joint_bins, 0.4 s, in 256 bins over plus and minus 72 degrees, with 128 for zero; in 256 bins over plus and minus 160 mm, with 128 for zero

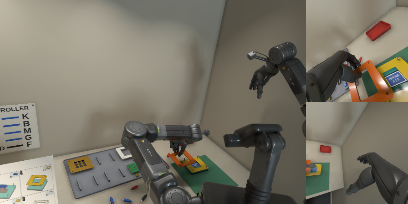R joints 148 8 -78 42 -94 106 -145, 545 -85 1293, 0 0 -100, 100 -1 0, 96, tips 15 -12 123, 21 106 124, 4 106 125, -13 107 122, -28 104 102. L joints 118 39 -104 105 63 -90 100, 575 208 877, 2 2 -100, -82 -57 -3, 14, tips 15 -32 125, 24 -61 125, 7 -60 125, -10 -43 56, -22 -42 51. Torso joints 163. Base. Camera -459 280 1599, 92 8 -39, 14 -99 10

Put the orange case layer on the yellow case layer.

128 128 128 128 128 128 128 255 128 128 128 128 128 128 128 128 128 128 128 128 128 128 128 124 108 131 110 129 127 129 0 128 128 128 128 128 128 128 128 128 128 128 128 128 128 128 128 128 128 128
